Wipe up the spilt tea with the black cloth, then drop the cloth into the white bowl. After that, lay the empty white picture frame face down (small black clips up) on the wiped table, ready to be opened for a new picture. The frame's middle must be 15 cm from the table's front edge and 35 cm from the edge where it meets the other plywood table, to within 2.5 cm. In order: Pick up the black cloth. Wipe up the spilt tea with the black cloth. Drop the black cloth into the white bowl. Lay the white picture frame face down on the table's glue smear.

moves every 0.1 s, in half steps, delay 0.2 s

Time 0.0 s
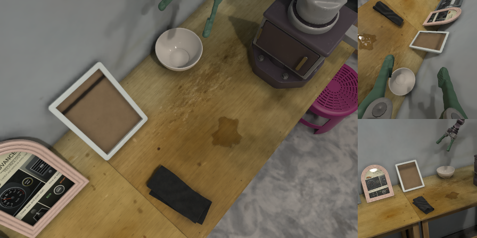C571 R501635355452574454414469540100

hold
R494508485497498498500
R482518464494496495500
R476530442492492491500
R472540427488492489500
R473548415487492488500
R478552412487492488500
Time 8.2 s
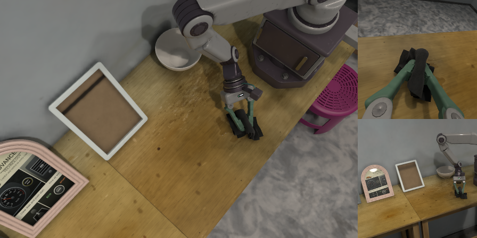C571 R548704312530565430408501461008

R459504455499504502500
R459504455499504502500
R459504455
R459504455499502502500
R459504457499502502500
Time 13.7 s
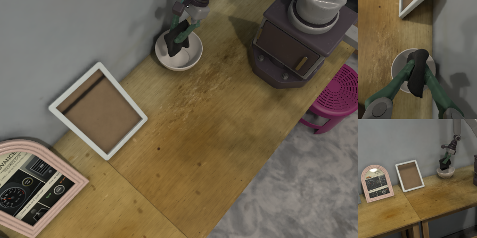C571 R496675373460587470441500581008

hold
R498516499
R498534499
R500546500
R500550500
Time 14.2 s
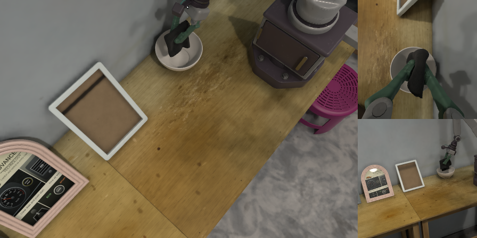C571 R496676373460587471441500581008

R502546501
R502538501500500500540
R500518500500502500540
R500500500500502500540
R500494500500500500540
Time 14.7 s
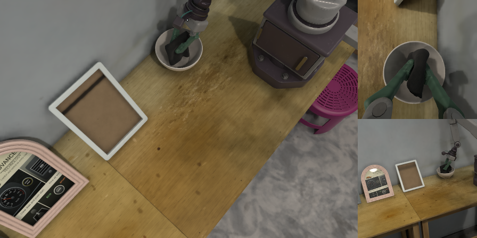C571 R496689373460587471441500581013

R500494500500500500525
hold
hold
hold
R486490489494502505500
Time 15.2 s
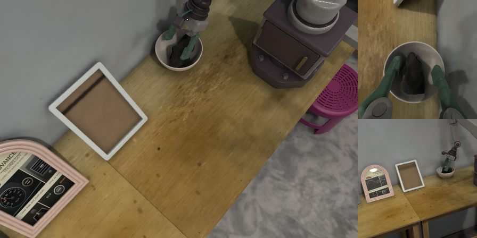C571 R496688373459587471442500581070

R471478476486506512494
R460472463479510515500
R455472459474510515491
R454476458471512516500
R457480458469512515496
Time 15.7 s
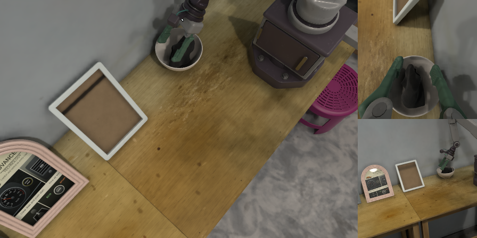C571 R489683367451579464446505584062

R458486459467512511500
R459492462466510509496
R461496466466510509500
R461498469467510511497
R461498469467510511500
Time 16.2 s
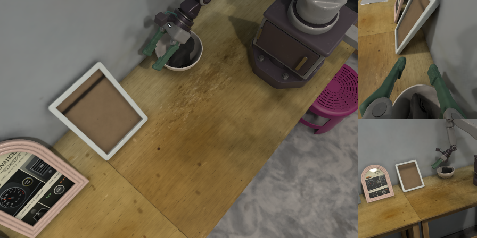C571 R477680356438559449454526585053

R463498470466510509500
R465500474466508509500
R467500478466508509500
R469498482467508508500
R474498485468506509500
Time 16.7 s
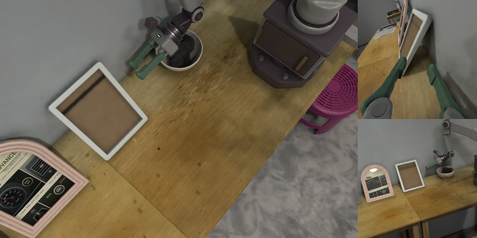C571 R466679347429535439458549577050

R478500489474504508500
R485500494479504505500
R492498497488502503500
R498500499
hold
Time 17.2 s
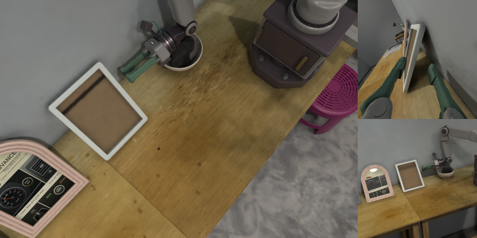C571 R460679344424514436458564564050

hold
R488500489
R478500476500500500496
R471500469502500501500
R468502466502500501492
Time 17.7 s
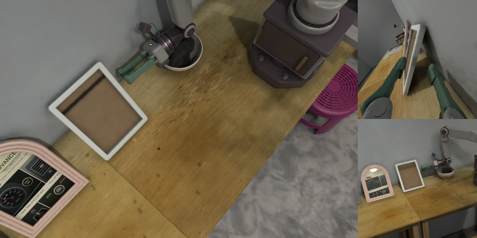C571 R458679342424513436458564564050

R468500466
R471500471500500500495
R481500478
R488500486
R493500492
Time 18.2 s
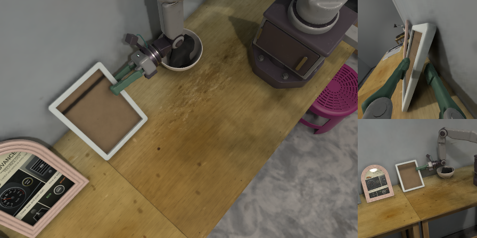C571 R450679334424513436457564564036

hold
R500500500
R500500500500500500465
hold
hold
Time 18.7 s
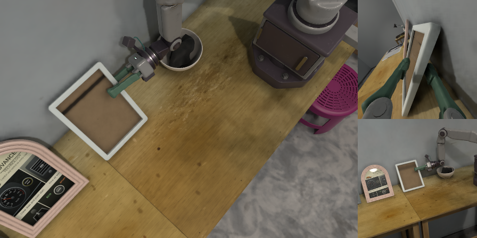C571 R449679332424513436457564564035

hold
hold
hold
hold
hold
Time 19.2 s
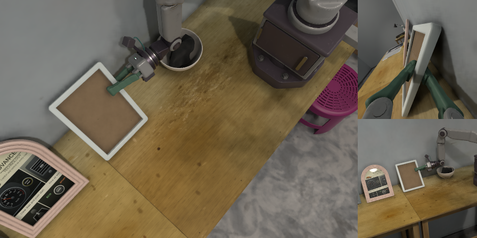C571 R449679332424513436457564564003

R505488496498502496500
R513474490493502490500
R522458481486500485500
R526452475482498484500
R526454475482500484500
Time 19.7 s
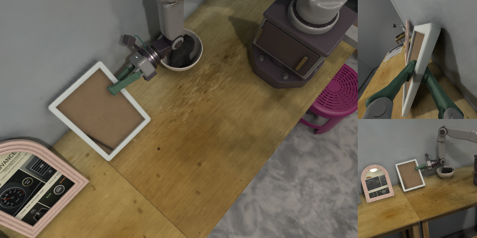C571 R451675331425516436462568562003

R523464479485500484500
R512478487490498490500
R504492495
hold
hold
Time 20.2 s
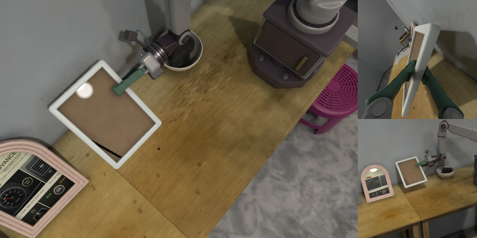C571 R457666326427518434471580553003

hold
R502496497505498496500
R506490495514496491500
R510484493521494488500
R514484491525492486500
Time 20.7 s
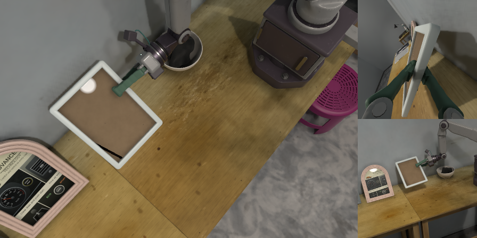C571 R457666325428522434472578556003

R518482489528492486500
R521480488530492487500
R522478487528492489500
R524476485530492490500
R525474483532492491500
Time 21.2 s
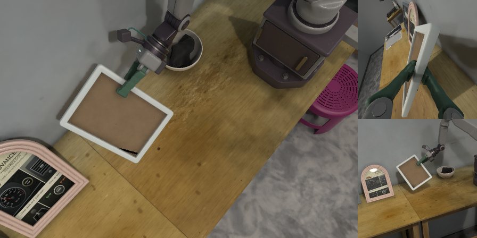C571 R462661323438549438477564573003

R526474482530492493500
R529476481532494494500
R529476481532494494500
R532478481531494495500
R533480482532494497500
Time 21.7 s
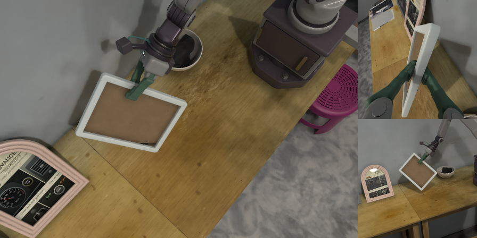C571 R470655318447571454475539589003

R534482481534496498500
R536484482534496498500
R538488483534496498500
R539492484533496499500
R541496485533498499500
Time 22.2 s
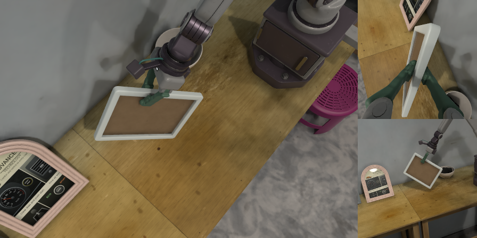C571 R480650313452584477472509595003

R541500485533498499500
R541504485534498501500
R542506487534496501500
R544510488533496502500
R546514489533498502500
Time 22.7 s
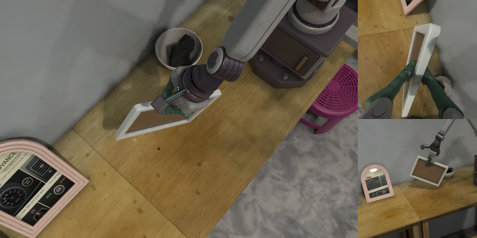C571 R491650309451587505470477593003

R546516489533498502500
R546518489535498503500
R547522490534498505500
R550526490534498505500
R552528491535498506500
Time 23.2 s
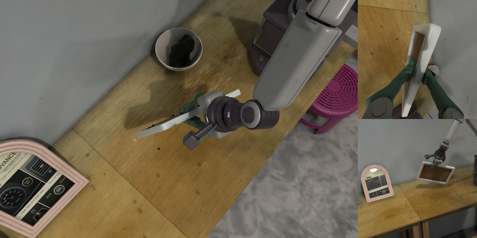C571 R504654306448579532469447579003

R553530492534496508500
R554534495532496507500
R555536496534496508500
R556538499533496509500
R556540499532494511500
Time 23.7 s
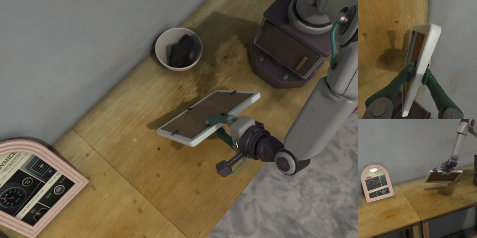C571 R518663305442561554471423557003

R559542501532494511500
R562544504533494512500
R561546505530492513500
R560548507528492513500
R554542508523492512500
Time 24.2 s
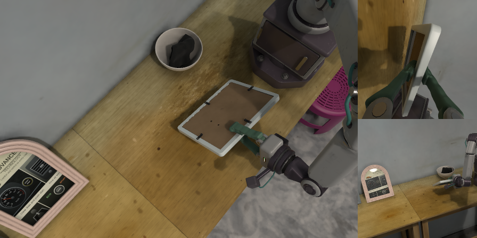C571 R534674305433535565479406528003

R543534509517494510500
R522518507511496506500
R508504503
R500500500500500500500
hold
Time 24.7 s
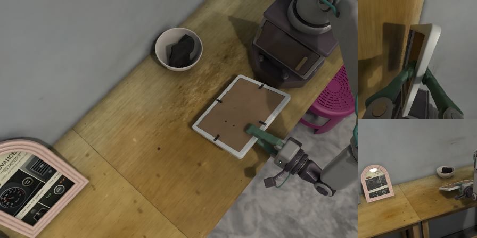C571 R545683306426517565487402511003

R500500500
R501510498
R501522498
R501532498501500498500
R501538498
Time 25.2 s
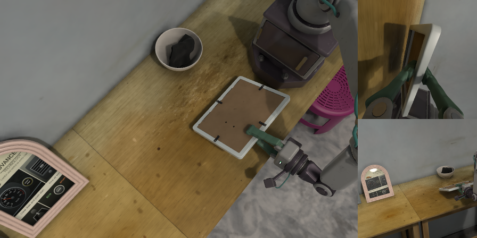C571 R546685306426518565487402512004

R503542500498500499500
R504542498
R502536497
R501530498
R500518500
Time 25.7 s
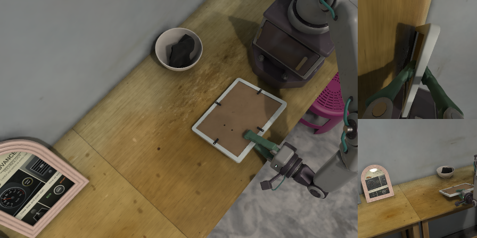C571 R546695306427518566487402512004

hold
hold
R498512499490500490514
R498518499485500484529
R498514499483500480500
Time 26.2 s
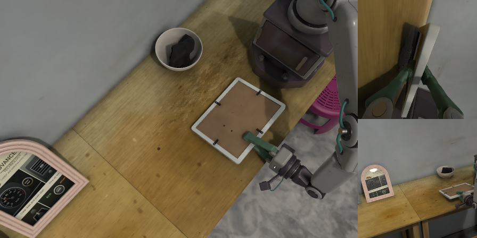C571 R546698306426517566487401511005

R501508498481500478530
R500502497478500476500
R502500497476500475534
R506504492478500476500
R510506490479500477517
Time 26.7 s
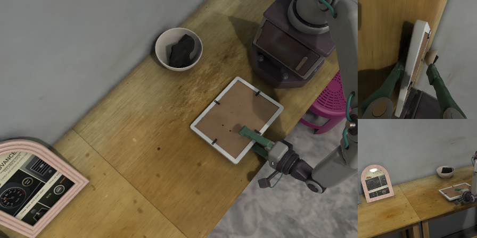C571 R545699307432539561470408526052

R515508484483498482500
R516508482487498488509
R518506483492500491500
R518506483492500491512
R518504483493500492500
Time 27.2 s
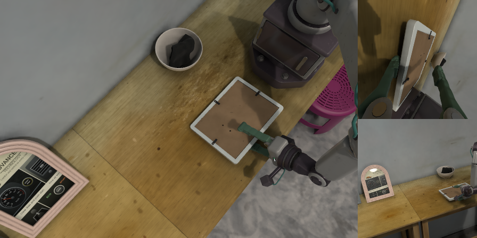C571 R546697306438555556459416536077

R520502480493500492513
R520494480495500494500
R522484477494498495506
R520454480
R520432480502500501500
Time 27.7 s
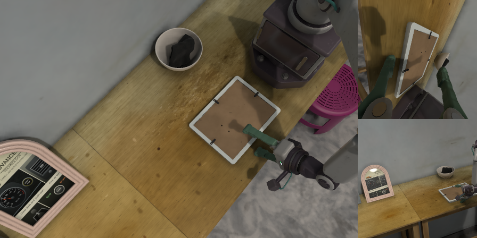C571 R550695302440560553455420540098

R518430483
R515438486503502502500
R510464493
R502488497
hold
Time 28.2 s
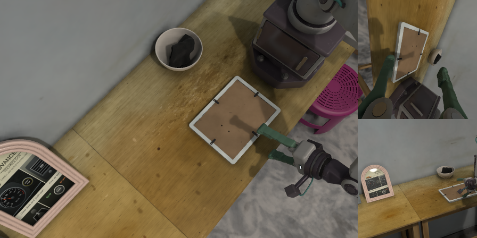C571 R555679297440559554456419539099

hold
hold
hold
hold
hold
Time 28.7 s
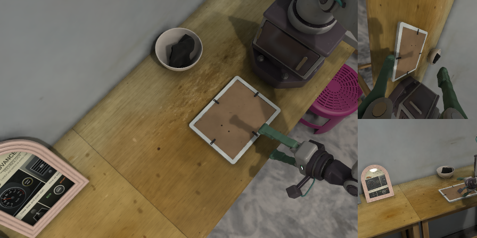C571 R555679297440559554456419539099

hold
hold
hold
hold
hold
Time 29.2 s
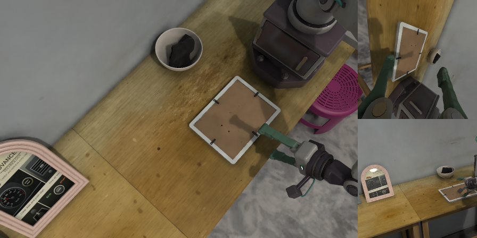C571 R555679297440559554456419539099

hold
hold
hold
hold
hold
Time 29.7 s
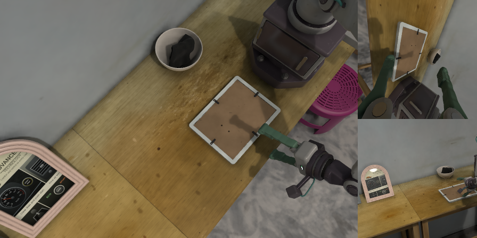C571 R555679297440559554456419539099

done
